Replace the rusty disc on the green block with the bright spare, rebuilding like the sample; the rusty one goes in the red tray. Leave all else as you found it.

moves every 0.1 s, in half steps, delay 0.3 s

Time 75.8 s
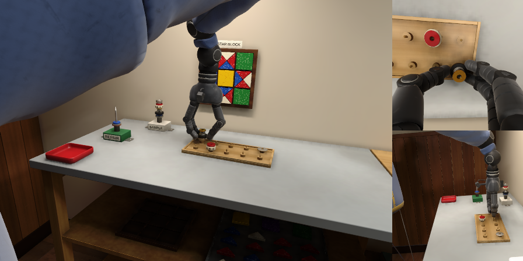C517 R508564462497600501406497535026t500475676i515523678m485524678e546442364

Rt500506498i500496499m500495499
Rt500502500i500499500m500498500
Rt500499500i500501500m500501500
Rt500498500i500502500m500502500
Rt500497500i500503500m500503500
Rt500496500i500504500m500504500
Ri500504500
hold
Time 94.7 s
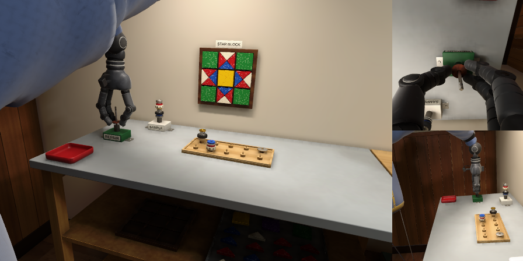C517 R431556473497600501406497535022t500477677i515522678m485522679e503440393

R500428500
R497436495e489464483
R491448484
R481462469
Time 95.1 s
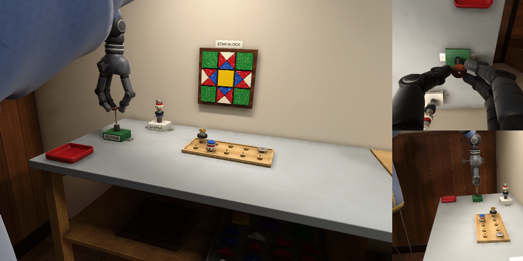C517 R431542473497600501406497535022t500477677i515522678m485522679e502432389

R471474450500498500500
R458490430
R449506414500498500500e515498490
R445522407e513504495
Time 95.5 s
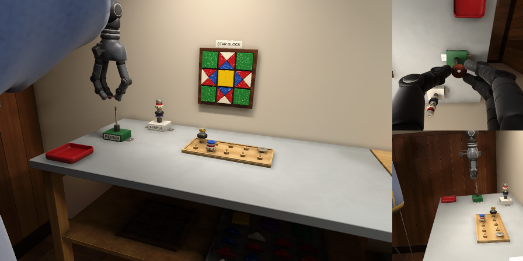C517 R428532468497600501406497535022t500477677i515522678m485522679e501425386

R444534405498498501500
R448548412498498501500
R451562417498498501500
R459570431498498501500e498540526
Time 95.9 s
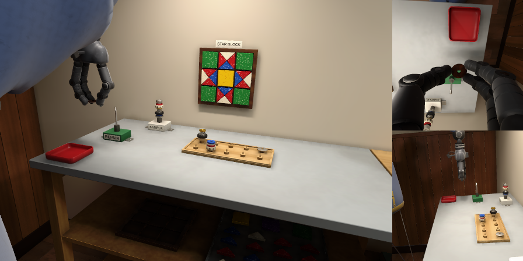C517 R418535450497600502406497533022t500477677i515522678m485522679e504424383

R467574447498498501500e495542528
R477570465498498501500e496542527
R488560482500498500500
R495544491500498500500
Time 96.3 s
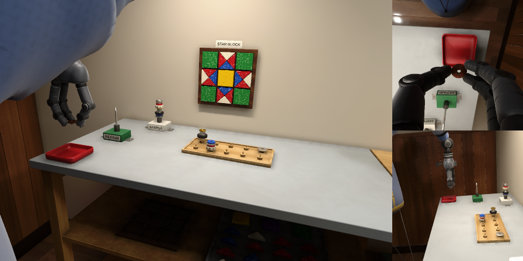C517 R409549434497600501405497532022t500477677i515522678m485522679e505430387

R497528495
R498516496
hold
hold
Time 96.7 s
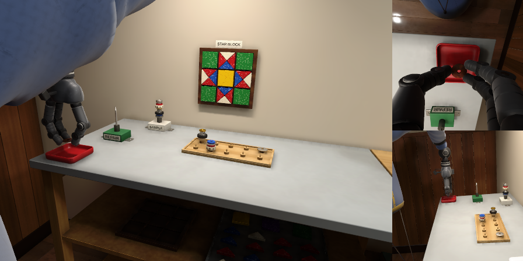C517 R407561431497600501405497531022t500477677i515522678m485522679e504438392

hold
R501504502
R499512503
R498518501
R498520501
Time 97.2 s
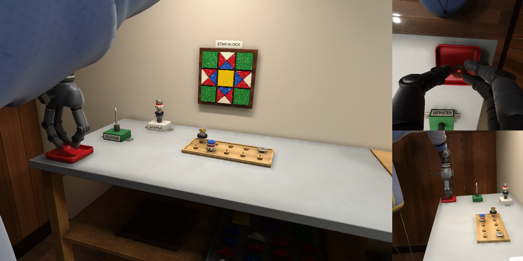C517 R407562431497600501405497531022t500477677i515522678m485522679e504439392

R500516500
R499512498
hold
hold
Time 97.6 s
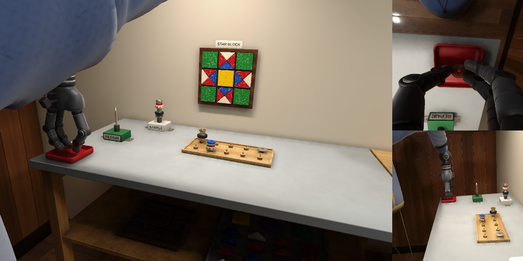C517 R407566431497600501405497531022t500477677i515522678m485522679e504442394

hold
Rt500503499i500498499m500497499
Rt500500501i500499500m500499500
Rt500498500i500502500m500502500
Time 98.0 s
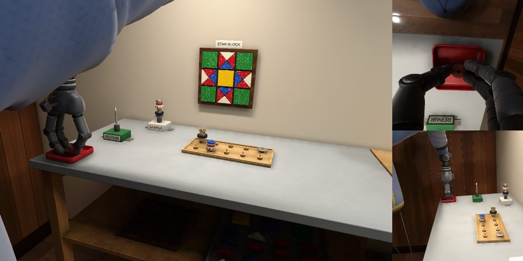C517 R407568431497600501405497531022t500477677i515522678m485522679e504443394

Rt500498500i500503500m500503500
hold
Ri500501500m500502500
Ri500499500
